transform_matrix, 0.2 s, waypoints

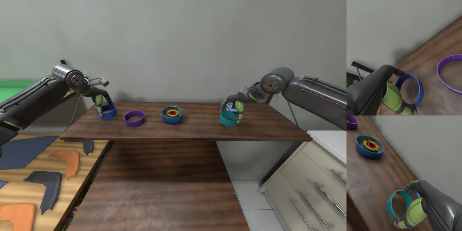R 553 -266 1131, -1 -1 -100, 94 35 -1, 73, tips 15 4 125, 24 92 125, 6 92 125, -10 42 56, -22 42 51. L 615 344 1130, -1 -1 -100, -100 -4 1, 86, tips 15 3 124, 23 -99 126, 7 -95 125, -10 -42 57, -22 -41 51. Base. Head 0 35. Camera 113 0 1445, 82 0 -58, 0 -100 0
right matrix: -0.350 0.937 -0.011 0.553 0.937 0.350 -0.009 -0.266 -0.004 -0.013 -1.000 1.131; gripper: 0.073; thumb: 0.015 0.004 0.125; index: 0.024 0.092 0.125; middle: 0.006 0.092 0.125; ring: -0.010 0.042 0.056; little: -0.022 0.042 0.051
left matrix: 0.035 -0.999 -0.006 0.615 -0.999 -0.035 -0.005 0.344 0.005 0.006 -1.000 1.130; gripper: 0.086; thumb: 0.015 0.003 0.124; index: 0.023 -0.099 0.126; middle: 0.007 -0.095 0.125; ring: -0.010 -0.042 0.057; little: -0.022 -0.041 0.051
base: 0.000 0.000 0.000
head: 0.001 0.611

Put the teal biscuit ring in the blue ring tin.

right matrix: -0.351 0.936 -0.011 0.558 0.937 0.350 -0.009 -0.246 -0.004 -0.014 -1.000 1.151; gripper: 0.058; thumb: 0.015 0.013 0.125; index: 0.023 0.088 0.125; middle: 0.006 0.087 0.125; little: -0.021 0.041 0.052
left matrix: 0.042 -0.999 -0.006 0.611 -0.999 -0.042 -0.011 0.336 0.011 0.006 -1.000 1.149; gripper: 0.071; thumb: 0.015 -0.007 0.126; index: 0.024 -0.100 0.126; middle: 0.007 -0.090 0.125; little: -0.022 -0.042 0.051
head: 0.001 0.613
